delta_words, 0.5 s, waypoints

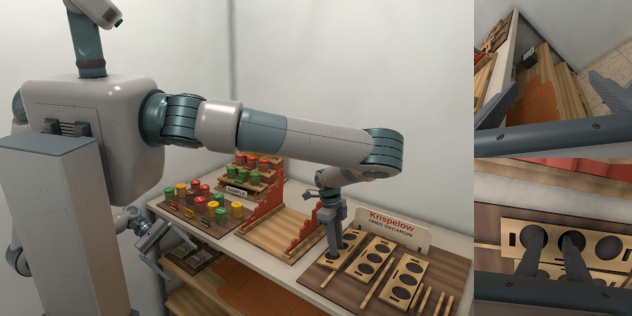R 327 717 892, 16 98 -14, 67 0 74, 34. L -216 760 891, 77 44 -47, -64 50 -58, 128. Base. Camera 1629, -1 38 92, 100 2 0

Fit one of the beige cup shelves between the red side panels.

R up 1 tipaway 0 close 26 L right 0 tipaway 0 B500500500
